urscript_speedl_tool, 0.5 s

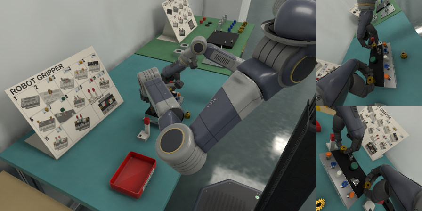R 57 601 898, 0 100 0, -100 0 3, 16, tips 15 32 124, 24 64 125, 6 63 124, -10 40 60, -21 39 54. L -15 601 752, 0 100 0, 5 0 -100, 17, tips 13 -32 124, 24 -63 125, 6 -64 124, -10 -40 60, -21 -40 54. Base. Camera 701, 0 62 79, 100 -1 0

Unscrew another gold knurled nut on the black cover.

speedl(in_tool([-0.001, 0.002, 0.000, 0.00, -0.01, -1.80]), a=5) # right
rq_move(251) # right
set_thumb([0.000, 0.000, 0.000]) # right
set_index([0.000, -0.002, -0.001]) # right
set_middle([0.000, 0.000, 0.000]) # right
set_ring([0.000, 0.002, -0.003]) # right
set_little([-0.001, 0.002, -0.002]) # right
speedl(in_tool([0.000, -0.003, -0.001, 0.00, 0.00, -1.80]), a=5) # left
rq_move(251) # left
set_thumb([0.000, 0.000, 0.000]) # left
set_index([0.000, 0.002, 0.000]) # left
set_middle([0.001, 0.002, 0.002]) # left
set_ring([0.000, -0.002, -0.005]) # left
set_little([-0.001, -0.002, -0.004]) # left
set_base([0.000, 0.000, 0.000])
